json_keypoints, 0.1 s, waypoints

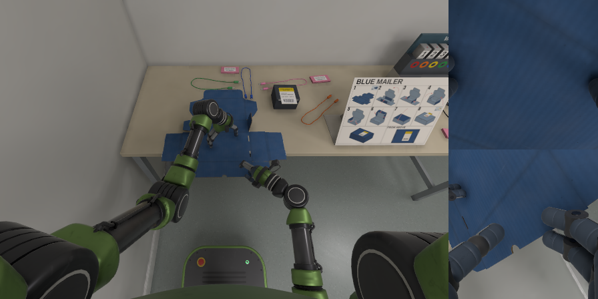R 451 -87 851, 56 43 -71, -40 -62 -68, 33, tips 0 -26 146, 12 24 147, -12 24 147. L 631 5 817, -1 1 -100, 43 -91 -1, 118, tips 0 68 145, 12 -67 146, -12 -66 146. Base. Head 0 58. Camera 97 0 1577, 53 0 -85, 0 -100 0
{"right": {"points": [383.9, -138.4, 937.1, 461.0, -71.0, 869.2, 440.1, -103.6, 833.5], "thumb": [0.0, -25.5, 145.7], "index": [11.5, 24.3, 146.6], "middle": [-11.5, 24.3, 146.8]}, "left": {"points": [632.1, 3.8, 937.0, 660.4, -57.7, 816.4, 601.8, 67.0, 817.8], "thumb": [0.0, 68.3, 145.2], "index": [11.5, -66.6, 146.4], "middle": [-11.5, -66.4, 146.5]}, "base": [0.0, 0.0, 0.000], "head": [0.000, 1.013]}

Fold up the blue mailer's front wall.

{"right": {"points": [356.7, -120.9, 886.3, 443.2, -60.3, 823.4, 415.9, -85.3, 784.7], "thumb": [0.0, -25.1, 145.6], "index": [11.5, 24.5, 146.5], "middle": [-11.5, 24.1, 146.7]}, "left": {"points": [630.5, 4.7, 923.4, 654.6, -50.6, 802.7, 602.9, 61.1, 804.0], "thumb": [0.0, 60.8, 147.2], "index": [11.5, -53.2, 149.4], "middle": [-11.5, -58.5, 148.6]}, "base": [0.5, -0.4, 0.000], "head": [-0.004, 1.013]}
